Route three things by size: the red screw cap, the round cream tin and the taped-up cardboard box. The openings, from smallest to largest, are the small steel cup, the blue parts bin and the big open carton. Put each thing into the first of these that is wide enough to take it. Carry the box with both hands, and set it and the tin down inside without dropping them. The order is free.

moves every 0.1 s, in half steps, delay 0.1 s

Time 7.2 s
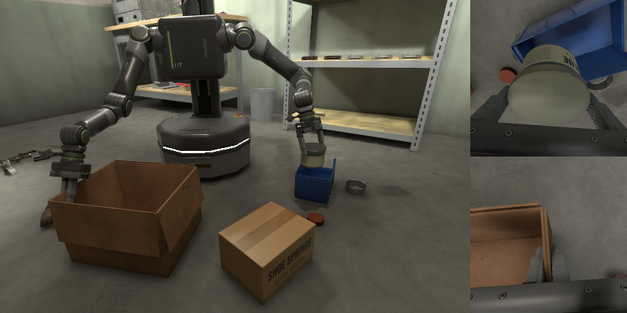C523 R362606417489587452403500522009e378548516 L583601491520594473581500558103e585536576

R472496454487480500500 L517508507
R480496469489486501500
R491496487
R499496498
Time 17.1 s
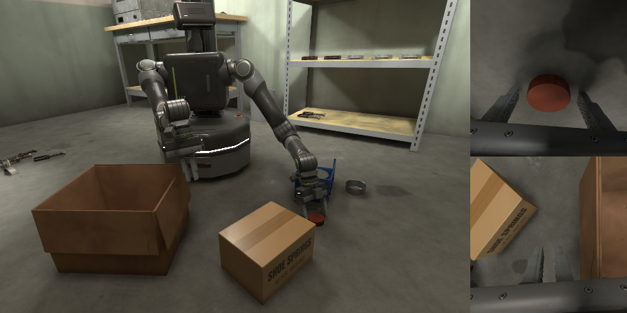C523 R464592423516594470402518504014e430564504 L572650442514594469590500543084e559591532

L500498500500500500460
L500498500498500499460
hold
L500496500500500500460
L500496500500500500460
L500498500500500500490
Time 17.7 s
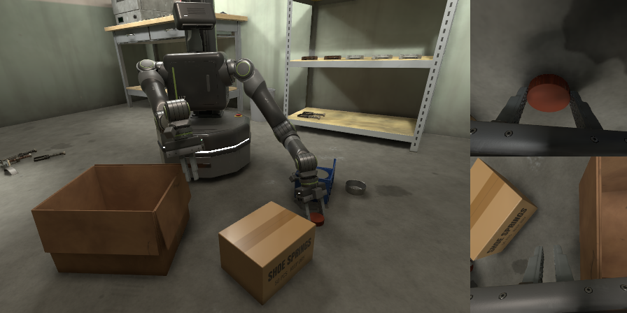C523 R464592423516594470402518504014e430564504 L572650442514594469590500543060e559591532

L499498502500500500490
L500498500500500500490
hold
hold
hold
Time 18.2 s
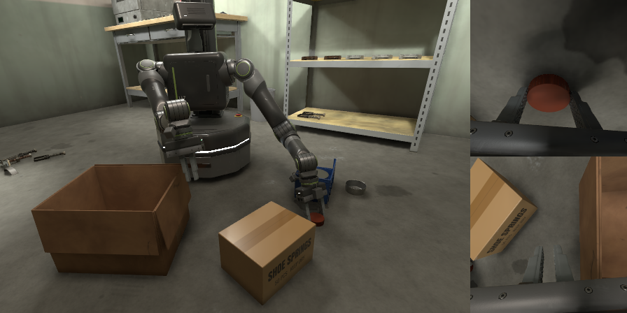C523 R464592423516594470402518504014e430564504 L572650442514594469590500543059e559591532

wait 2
L500482500500498500500
L501462502500496500500
L509440505500492500500
L522428509500488500500
L549432518500486500500
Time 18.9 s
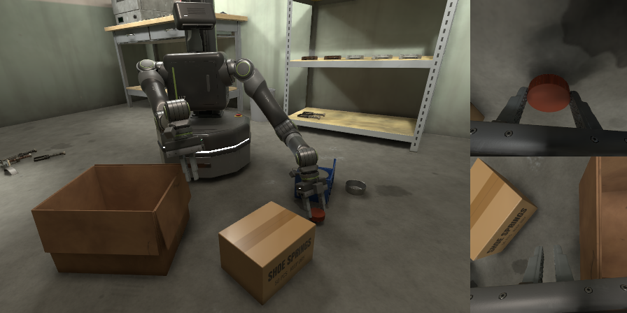C523 R464592423516594470402518504014e430564504 L573643443515594470589500546059e562589532

L573446529500484500500
L585458537499482498500
L588468542499482498500
L587478546498484499500
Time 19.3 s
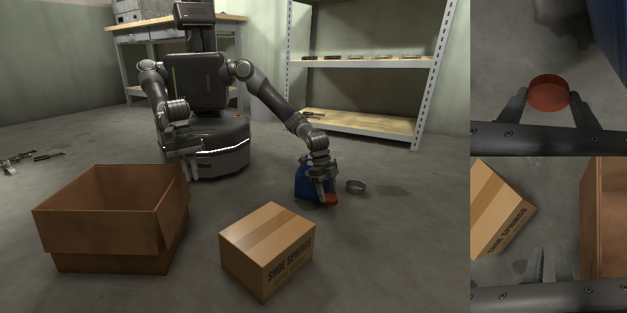C523 R464592423516594470402518504014e430564504 L587631449520594471583500556059e574581537

L585482552498484499500
L583486559500484500500
L579490565500484500500
L573494571500482500500
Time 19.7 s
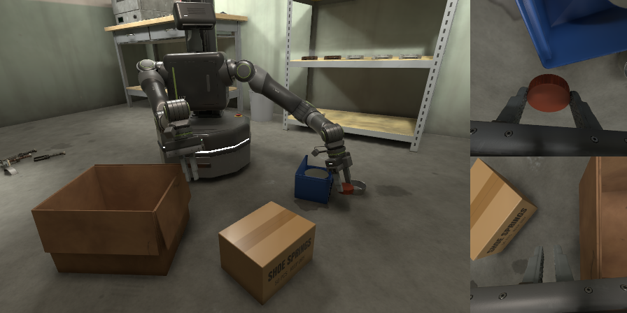C523 R464592423516594470402518504014e430564504 L606627460523594473575500566059e586570547

L568496576500482500500
L565500577502482501500
L563506579502482501500
L557512577502484501500
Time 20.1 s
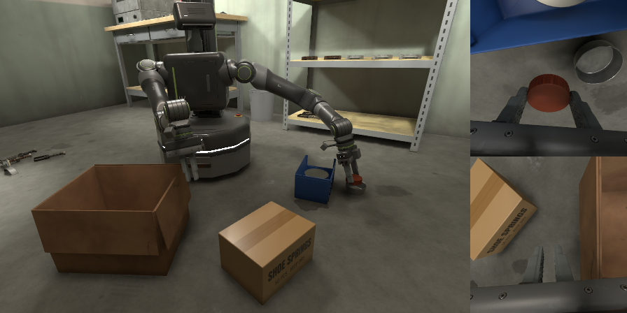C523 R464592423516594469402518504014e430564504 L619627474526594476567500574059e594559559

L549516568500484500500
L534516549500488500500
L522512533501492498500
L510506517501496498500
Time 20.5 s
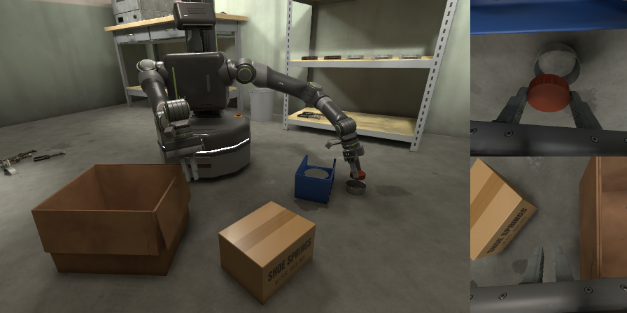C523 R464592423516594470402518504014e430564504 L632630490528594481556500583059e597552566

L503500505500498500500
hold
hold
hold
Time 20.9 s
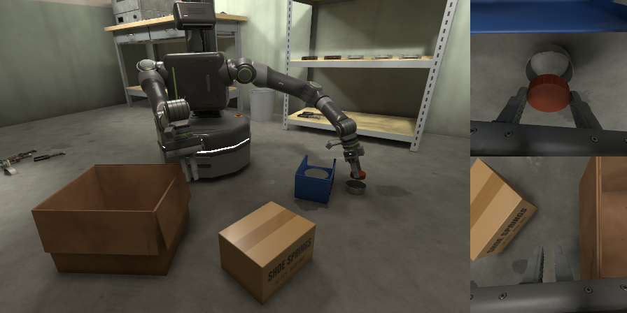C523 R464592423516594470402518504014e430564504 L633632492529594482554500584059e597552567

L498514499
L498530499500498500500
L498538499
L500534500498496499500
L500530500
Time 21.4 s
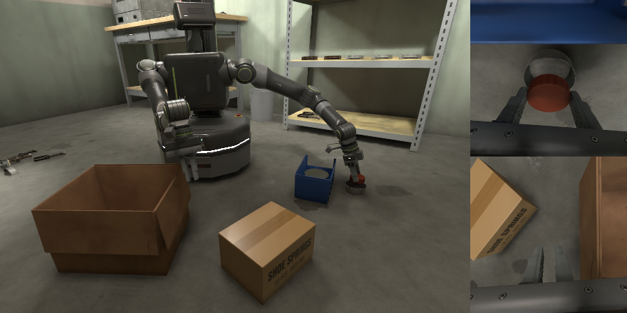C523 R464592423516594470402518504014e430564504 L633637492529594482554500584059e594558566

L498524501500498500510
hold
L499500502
hold
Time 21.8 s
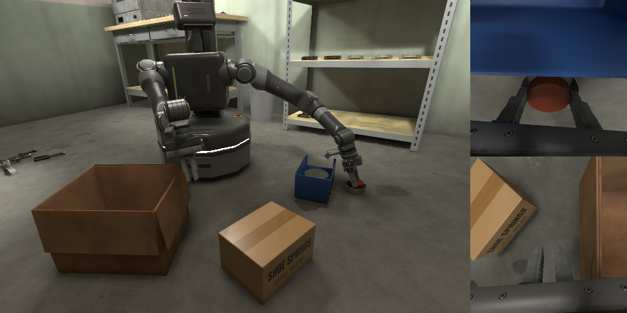C523 R464592423516594470402518504014e430564504 L633643492529594482552500585064e592563565

L500498500
hold
hold
hold
R509506490496494501500 L497480503500496500500
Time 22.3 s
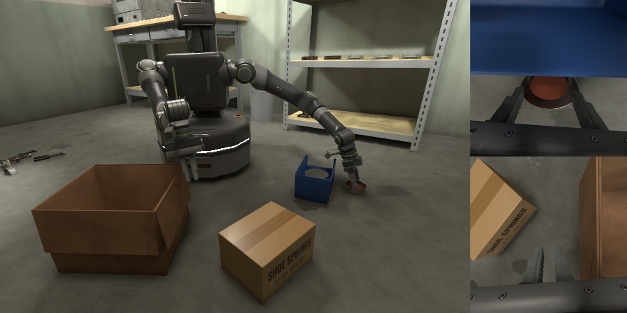C523 R464592423516594470402518504014e430564504 L633643492529594482552500585069e592563565

R521516479489486501500 L490460505498492501540
R532522468484478499500 L481438501495484503500
R538526461481474501500 L473424494494476507500
R538528461479474500500 L466426482491472508500
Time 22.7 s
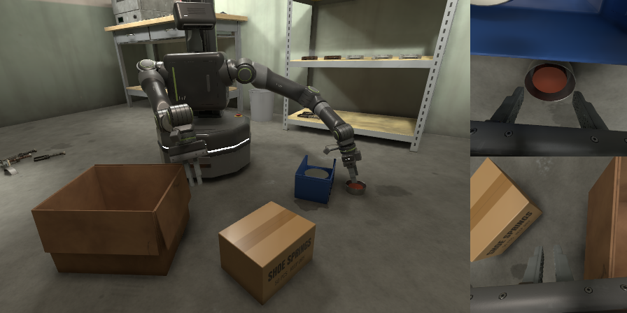C523 R468595418519592465402518493014e430563503 L631635493529594482546502589074e595556567

R538528463475474499500 L459438467489468509500
R537528467473474499500 L458450459488466511500
R536526471473474499500 L458456452488466511500
R531524473473474499500 L456464450488468511500
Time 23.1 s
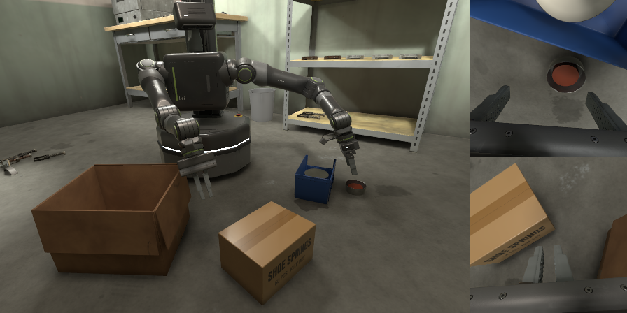C523 R477602410527585454405514471014e432559502 L622622486527595482524512596109e599546565

R528524477473476499500 L456468450488468511500
R522524481471478498500 L454470449486468511500
R517520486471480498500 L454472449486468511500
R512520489475482499500 L454478449488466511500
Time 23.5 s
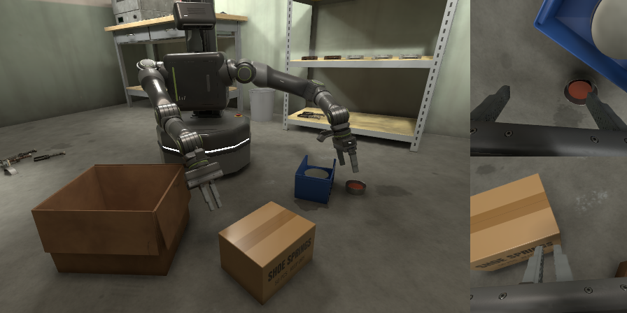C523 R483608405537574444412507452014e432558501 L613615475524595480498521598109e597550558

R509514492480486498500 L455480447488466511500
R505506497488492499500 L453484447488468511500
L450488448488468511500
R499494502498500499500 L450490448488468513500
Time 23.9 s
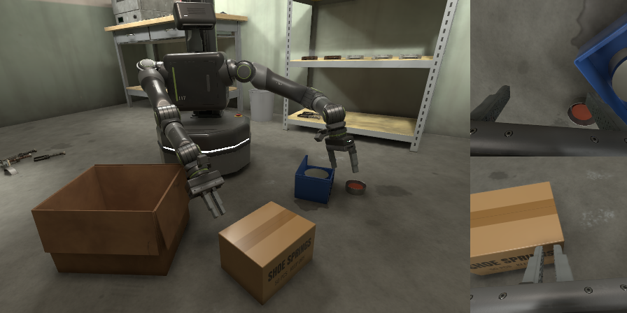C523 R485612403543566438418500443014e431559501 L602611463521595477471528591109e593558549

L450490448488468513500
R499498502 L450492448488468511500
L450494448488468511500
L450494448490468512500
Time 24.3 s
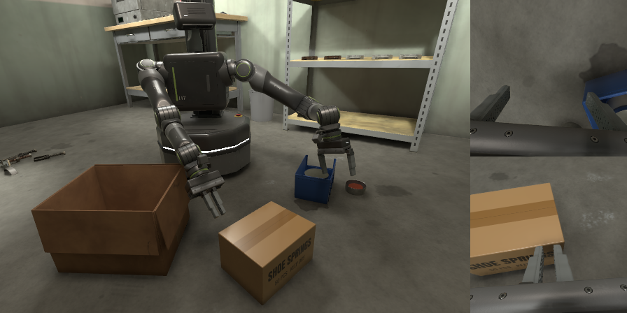C523 R485612403543565438418500443014e431559501 L591609452518595474447532578109e586567539

L450494448490468512500
L449496448488468513500
L450498450490466514500
L448496450490466512500
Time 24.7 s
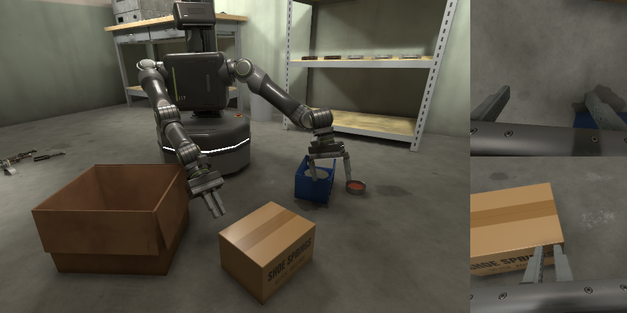C523 R485612402543565438418500443014e431559501 L580609440516594470426531560109e576573527

L449496448490468512500
L449496448490468512500
L448496450490466512500
L448498450492466512500
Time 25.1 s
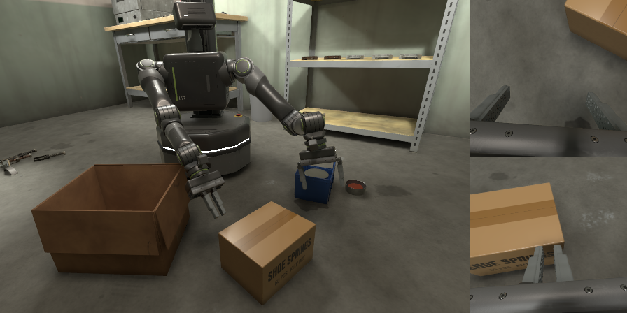C523 R485612402543565438418500443014e431559501 L569608428515594468411527537109e565577516

L448498450493468510500
L448498450491468510500
L448498450491466510500
L448498450491466510500
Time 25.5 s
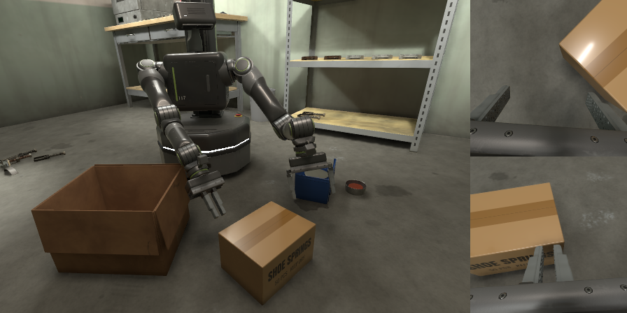C523 R485612402543565438418500443014e431559501 L558609417515593466403520511109e552577506

L447498451491466510500
L447498451491466510500
L447498451491466510500
L449498454491466508500
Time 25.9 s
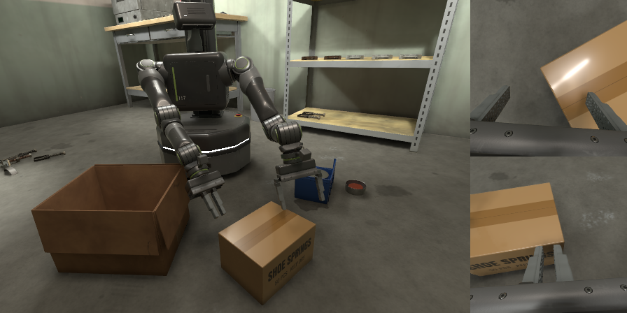C523 R485612402543565438418500443014e431559501 L546609406517592465402512484109e540574497

L448498456491466508500
L448498458491466508500
L451498461490466505500
L459496469493472504500
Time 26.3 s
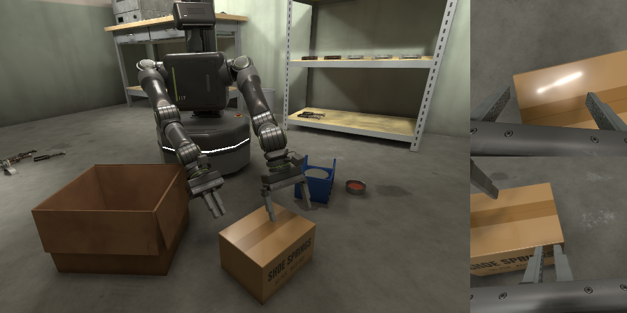C523 R485612402543565438418500443014e431559501 L535609396521591464409504458109e527567488

L469496478494480505500
L482496489496490501500
L495498496498496499500
hold
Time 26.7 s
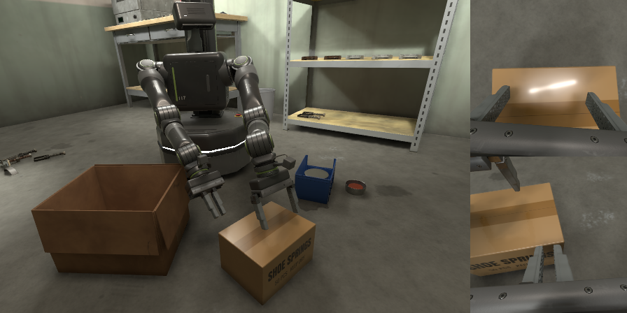C523 R485612402543565438418500443014e431559501 L528609390524590464417500444109e520561483

hold
hold
hold
R498496506
R498494506
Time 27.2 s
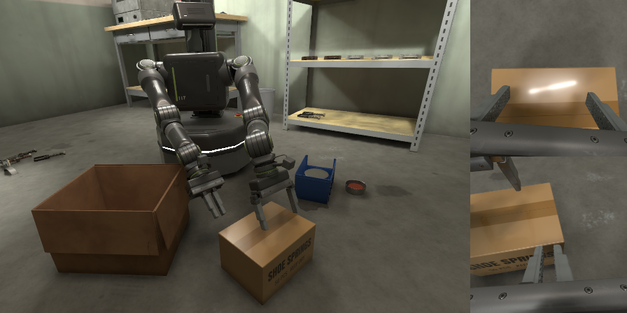C523 R485612402543565438418500443014e431559501 L528609390525590464417500444109e519560483

hold
hold
hold
L499512502
L499528502
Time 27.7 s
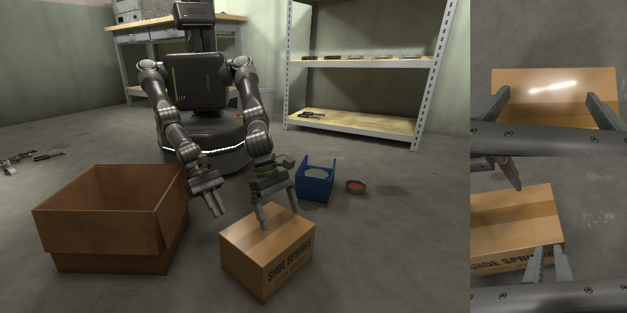C523 R485612403543565438418500443014e431560502 L528609390525590464417500444109e519560483

L499534502
R499498504 L499530502
R499500504 L499524502
L499520502498500499500
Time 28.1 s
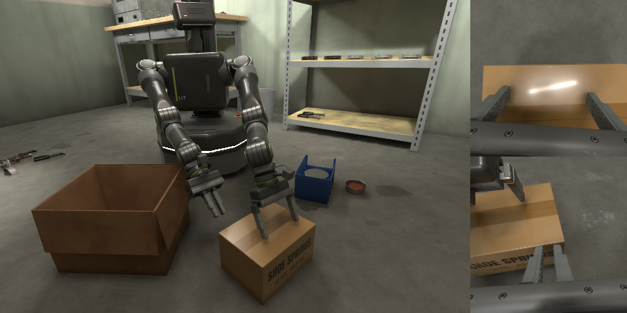C523 R485612403543565438418500443014e431561502 L528617390525590464417500444109e518560483

R498500501499500498500 L499516502
L498522506
R498504501498502499500 L495522511501502502500
R499504502 L491522516505506504500
